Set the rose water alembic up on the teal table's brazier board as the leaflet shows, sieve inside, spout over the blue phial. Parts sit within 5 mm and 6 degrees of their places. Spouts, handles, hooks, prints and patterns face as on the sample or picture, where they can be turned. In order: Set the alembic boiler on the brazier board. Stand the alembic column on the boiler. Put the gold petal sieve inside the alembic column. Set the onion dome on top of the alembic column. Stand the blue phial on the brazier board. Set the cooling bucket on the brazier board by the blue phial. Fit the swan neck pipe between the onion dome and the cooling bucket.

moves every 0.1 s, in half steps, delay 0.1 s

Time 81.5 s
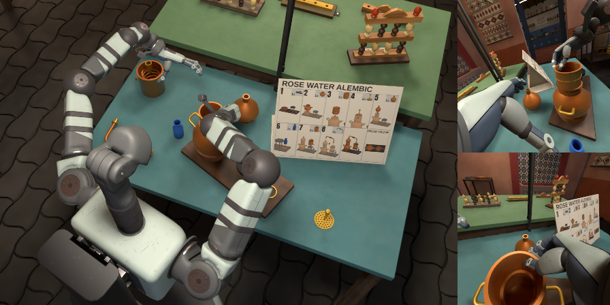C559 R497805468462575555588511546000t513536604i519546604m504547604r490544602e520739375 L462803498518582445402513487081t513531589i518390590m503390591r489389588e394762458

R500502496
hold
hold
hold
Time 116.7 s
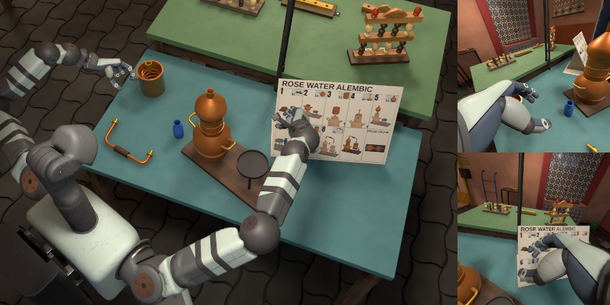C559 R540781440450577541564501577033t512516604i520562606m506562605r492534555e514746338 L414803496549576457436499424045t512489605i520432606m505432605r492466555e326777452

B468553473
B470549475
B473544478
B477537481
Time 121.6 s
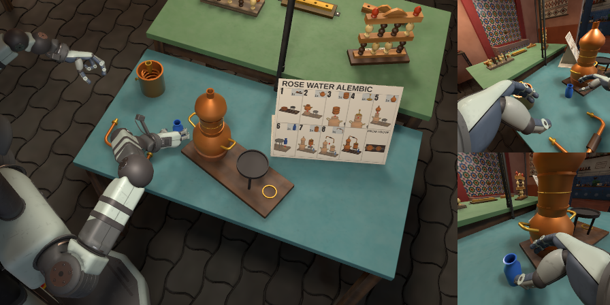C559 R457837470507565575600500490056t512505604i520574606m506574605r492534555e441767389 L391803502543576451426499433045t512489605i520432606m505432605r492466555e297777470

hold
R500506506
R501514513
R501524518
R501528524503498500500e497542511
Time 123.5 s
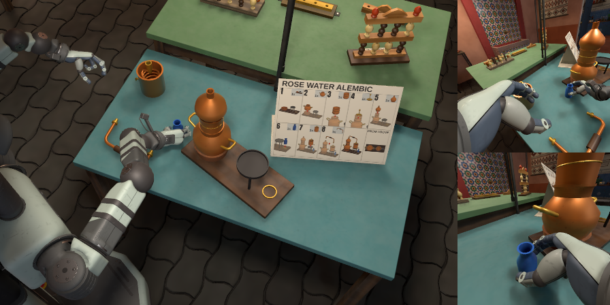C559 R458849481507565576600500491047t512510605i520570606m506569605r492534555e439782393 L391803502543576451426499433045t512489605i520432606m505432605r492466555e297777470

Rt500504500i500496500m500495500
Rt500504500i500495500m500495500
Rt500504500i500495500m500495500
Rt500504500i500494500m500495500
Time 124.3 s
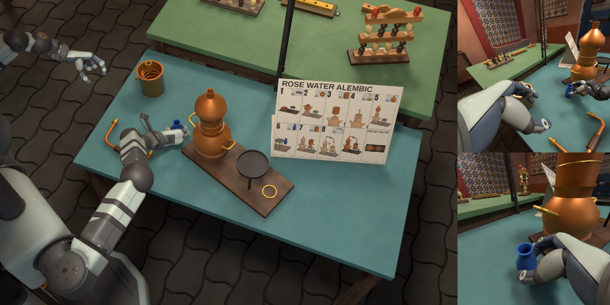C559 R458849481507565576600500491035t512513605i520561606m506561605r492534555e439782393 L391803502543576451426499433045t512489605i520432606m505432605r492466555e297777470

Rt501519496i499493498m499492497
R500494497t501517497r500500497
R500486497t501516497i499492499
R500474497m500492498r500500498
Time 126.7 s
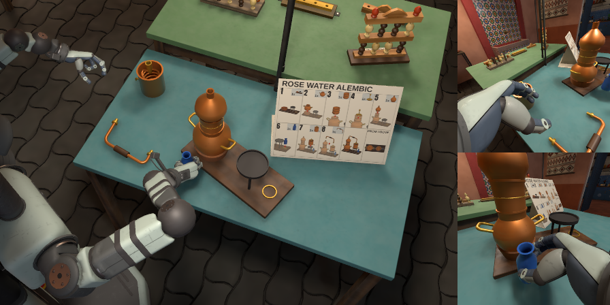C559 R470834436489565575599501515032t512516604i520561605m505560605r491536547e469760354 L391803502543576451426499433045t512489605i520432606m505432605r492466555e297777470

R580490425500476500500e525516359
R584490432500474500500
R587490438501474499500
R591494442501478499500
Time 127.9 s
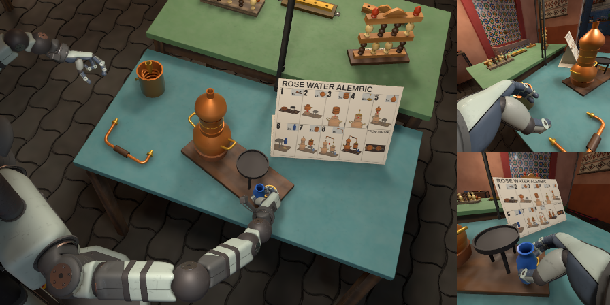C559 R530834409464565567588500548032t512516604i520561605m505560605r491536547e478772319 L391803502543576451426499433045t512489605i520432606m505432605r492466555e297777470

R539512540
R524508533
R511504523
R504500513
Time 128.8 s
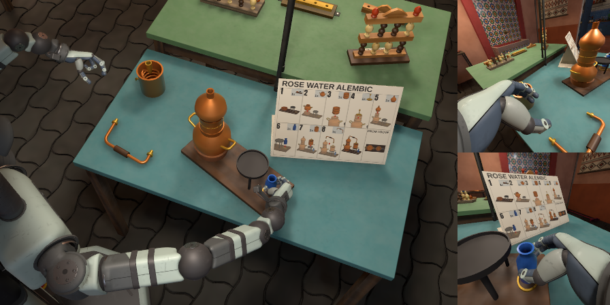C559 R539838418464565567588500547032t512516604i520561605m505560605r491536547e479782335 L391803502543576451426499433045t512489605i520432606m505432605r492466555e297777470

R501518504
R500522506
R499520501
R499516499
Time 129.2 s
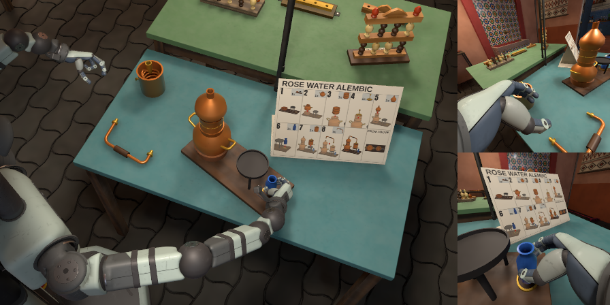C559 R539841419464565567588500547032t512516604i520561605m505560605r491536547e479786337 L391803502543576451426499433045t512489605i520432606m505432605r492466555e297777470

R497512497
R497506497
R499504499
hold
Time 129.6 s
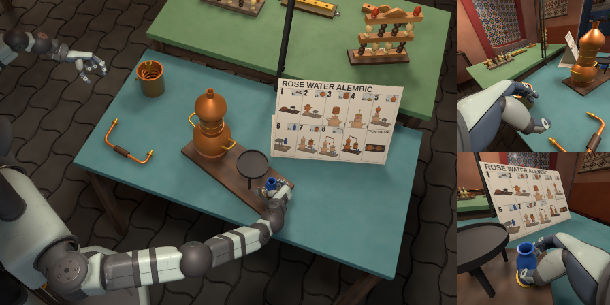C559 R539844419465565567588500547032t512516604i520561605m505560605r491536547e478788338 L391803502543576451426499433045t512489605i520432606m505432605r492466555e297777470

hold
Rt500512498i499493499m500494499
R499500496t500504500i500498500m500498500
Rt500499500i500501500m500501500
hold
Rt500499500i500501500
Ri500501500m500501500
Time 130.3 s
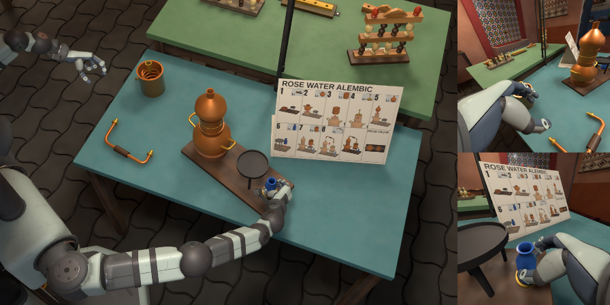C559 R539844419465565567588500547035t513514605i520563606m505562605r491536547e478789338 L391803502543576451426499433045t512489605i520432606m505432605r492466555e297777470

Rt500497500i500503500m500503500
Rt500494500i500507500m500507500r500499502
Rt500492500i500508500m500509500r500499504
R497496500t500495500r500499504
Rr500499505
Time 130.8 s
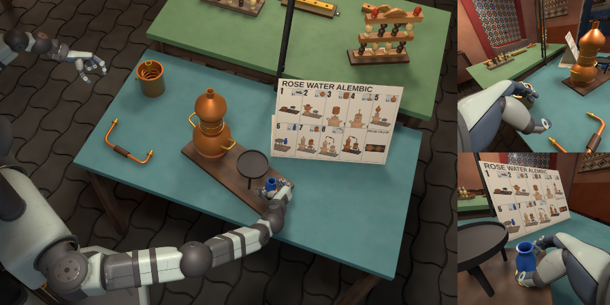C559 R539844419465565567588500547049t513508605i520570606m505569605r492535550e478789338 L391803502543576451426499433045t512489605i520432606m505432605r492466555e297777470

Rr500499505
hold
hold
R502488490t500498500i500502500m500503500 L506498497500496500500
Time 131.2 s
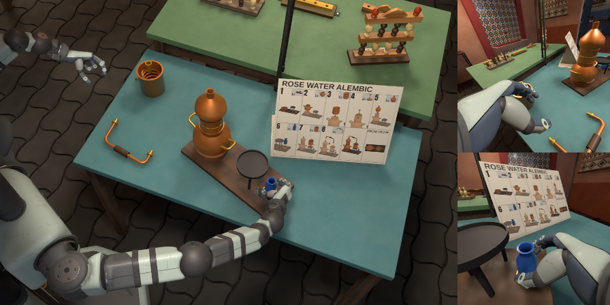C559 R539844419465565567588500547052t513507605i520571606m505571605r492534555e478789338 L391803502543576451426499433045t512489605i520432606m505432605r492466555e297777470

R506476480 L511498497500490500500
R510456470m500502500 L518496496501482501500
R508440465500498500500 L526496495501476501500
R486428457497496500500 L528496495503470500500
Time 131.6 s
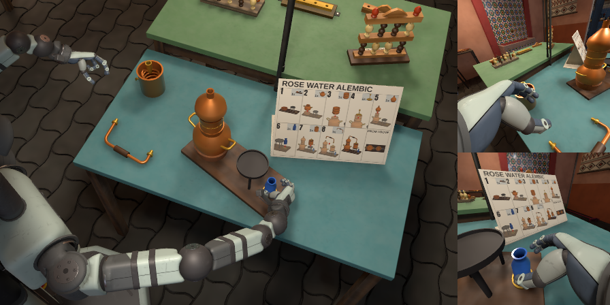C559 R541837415465565567588500547056t513505605i520573606m505574605r492534555e479785335 L394803502547577456433498426045t512489605i520432606m505432605r492466555e297777470

R461426454494494497500 L530498496503464500500
R436436451493488496500 L528496498501464501500
R419454448493484496500e477434422 L530498499501464501500
R410472451492482494500e473448423 L528500500501464501500
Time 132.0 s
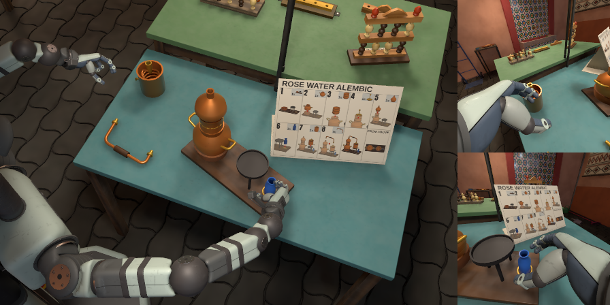C559 R530823405462569562585500553056t513505605i520573606m505574605r492534555e477767321 L401802503556578471455499411045t512489605i520432606m505432605r492466555e299775471

R406482455489482494500e471458430 L525502500501464501500
R403490455490482496500e470468435 L525502503501462501500
R402496456492484494500 L525502503501462501500
R410500462494488494500 L524500502500464500500
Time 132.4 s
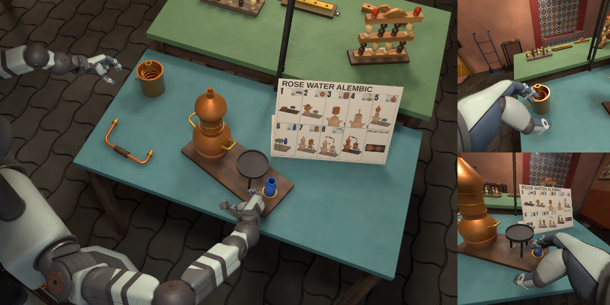C559 R509820395458574552577500563056t513505605i520573606m505574605r492534555e470758304 L408803504561579488482499402045t512489605i520432606m505432605r492466555e306769473

R421502468497492497500 L524500505499464501500
R441504474 L523504506500462503500
R461502482499498501500 L524506507501462501500
R480500491 L523504509500464500500e582450490
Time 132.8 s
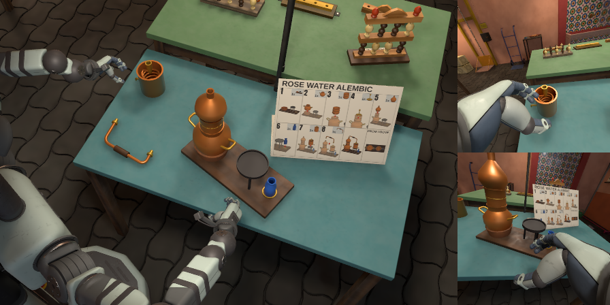C559 R493821388457576548574499567056t513505605i520573606m505574605r492534555e464757292 L413804506560579506510500400045t512489605i520432606m505432605r492466555e321761475

L520506512499464501500e584442480
L518504513500462503500e588446473
L517506512500462503500e592454469
L517506514499464501500e590462463
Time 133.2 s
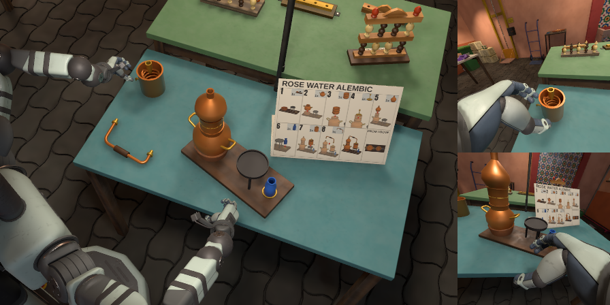C559 R492821388456576548574500568056t513505605i520573606m505574605r492534555e463757290 L418805509555580522537500407045t512489605i520432606m505432605r492466555e339749471

L517508517500464500500e590472460
L515510519500464500500e591484459
L512510521499462501500e590494457
L511510523499462501500e588506456
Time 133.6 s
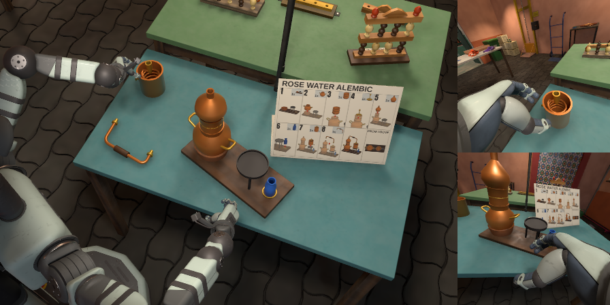C559 R492821388456576548574500568056t513505605i520573606m505574605r492534555e463757290 L421807514547581536561500421045t512489605i520432606m505432605r492466555e358743463

L511510526499464501500e587520457
L511512528499464501500e587534460
R497498500 L508514534499464501500e587550460
L506518544500472500500e577566473
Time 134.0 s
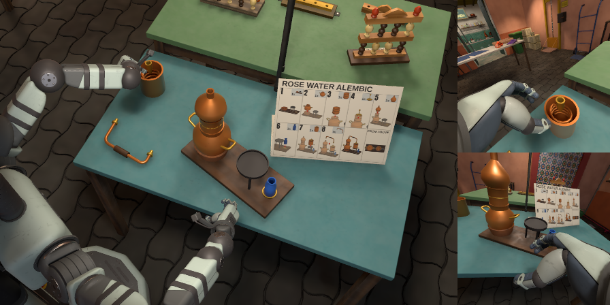C559 R492821388456576548574500568056t513505605i520573606m505574605r492534555e463757290 L424810520533582547581500442045t512489605i520432606m505432605r492466555e377746453

L506520550500480500500e561578482
L504514544e543568492
L502508531501498499500
L498504518
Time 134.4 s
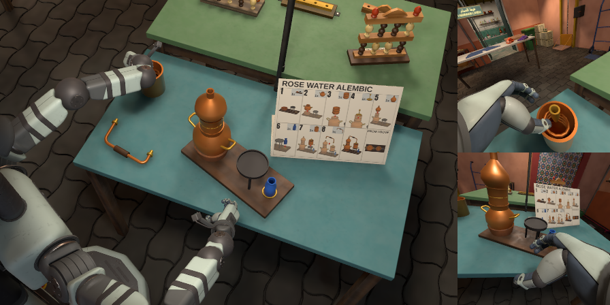C559 R492822388456576548574500568056t513505605i520573606m505574605r492534555e463757290 L426814530527582550588500452045t512489605i520432606m505432605r492466555e390760449

hold
L496500501
hold
L494500500
hold
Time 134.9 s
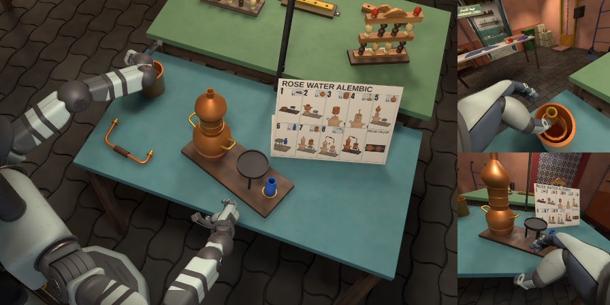C559 R492821388456576548574500568056t513505605i520573606m505574605r492534555e463757290 L426814532527582551588500452045t512489605i520432606m505432605r492466555e391764449

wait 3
L494500500
L492502500
hold
L494500500
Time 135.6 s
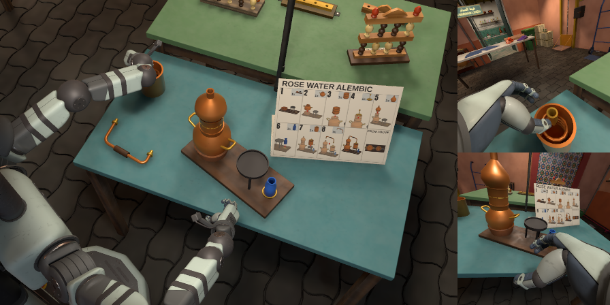C559 R492821388456576548574500568056t513505605i520573606m505574605r492534555e463757290 L425814532527582551588500452045t512489605i520432606m505432605r492466555e391763450

hold
hold
L497506503500504500500
L498514507500510500500
L498520510500514500500
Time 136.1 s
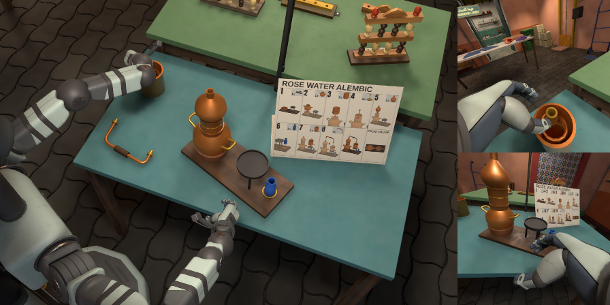C559 R492821388456576548574500568056t513505605i520573606m505574605r492534555e463757290 L426815533528582550587500450045t512489605i520432606m505432605r492466555e390763450

L500524511499516499500
L504528513500514497500
L505532514500510497500
L507532513500506500500
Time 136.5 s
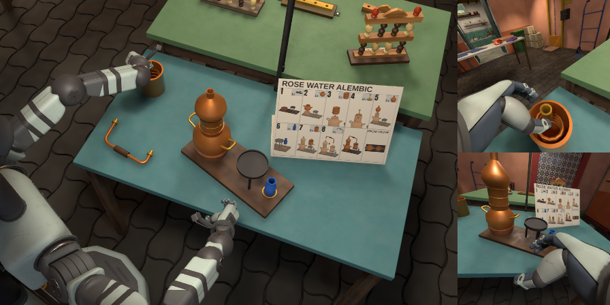C559 R492821388456576548574500568056t513505605i520573606m505574605r492534555e463757290 L427821536534582547581499441045t512489605i520432606m505432605r492466555e387761454

L506524511
L501512504
L499502499
hold
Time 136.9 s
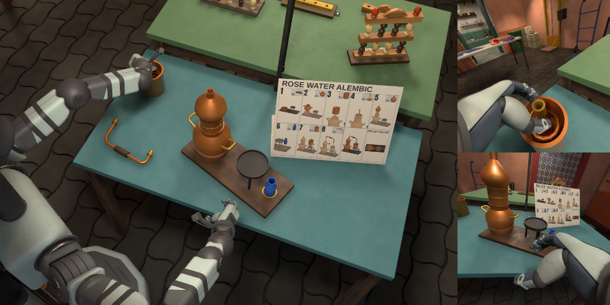C559 R492821388456576548574500568056t513505605i520573606m505574605r492534555e463757290 L429826538535582546580500440045t512489605i520432606m505432605r492466555e388767454

hold
Lt500497500i500502500m500502500
Lt500494500i500505500m500505500
Lm500505500
Lt500495500i500505500m500505500
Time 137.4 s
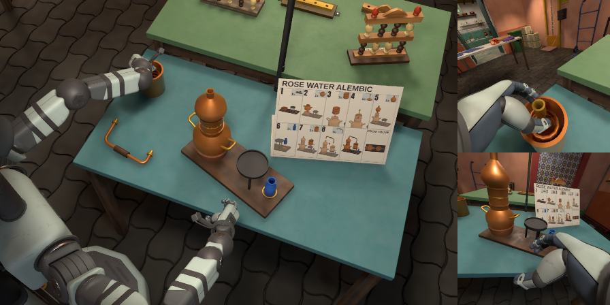C559 R492821388456576548574500568056t513505605i520573606m505574605r492534555e463757290 L429826537535582546580500440041t512487605i520434606m505433605r492466555e388767454

Lt500496500i500506500m500505500
Lt500496500i500506500m500505500
Lt500496500i500506500m500505500
Lt500495500i500506500m500505500
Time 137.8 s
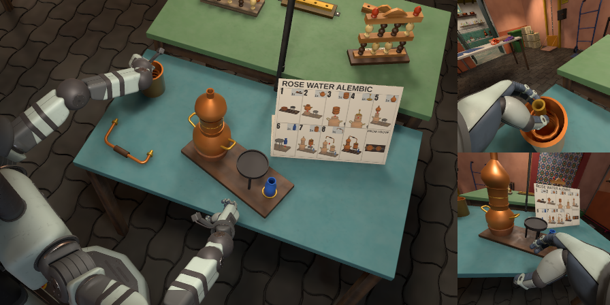C559 R492821388456576548574500568056t513505605i520573606m505574605r492534555e463757290 L429826537535582546580500440028t512481605i520441606m505440605r492466555e389767454

Lt500495500i500506500m500505500
Lt500495500i499502500m500506500
Lt500498500m500506500
Lt500496499i499505499m500502499
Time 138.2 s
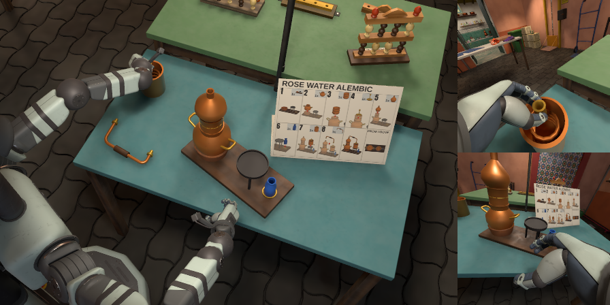C559 R492821388456576548574500568056t513505605i520573606m505574605r492534555e463757290 L428826537535582546580500440019t512477605i521445606m505445606r492466555e388767454

Lt501488496i499509497m500505497r500500499
Lt502484495i499511497m500506496r500500497
Li499509497
Lt501484495i499510497m500506497
Lr500500498
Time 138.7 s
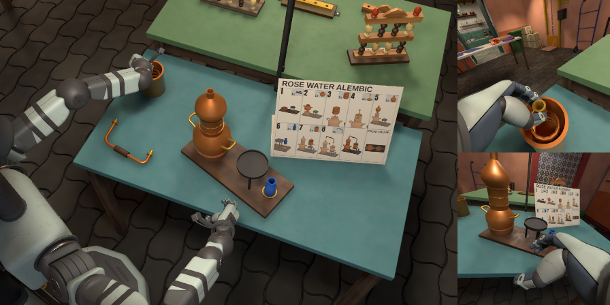C559 R492821388456576548574500568056t513505605i520573606m505574605r492534555e463757290 L429826537535582546580500440016t513476604i521447606m505447605r492466553e389767454

Li498510497m500507498r500500498
Lt502484495r500500498
Lt502483495r500500498
L494490500i498511497m499508497r500500498
L494480500t502482494r500500498
L496466499t503481493i498512496r500499498
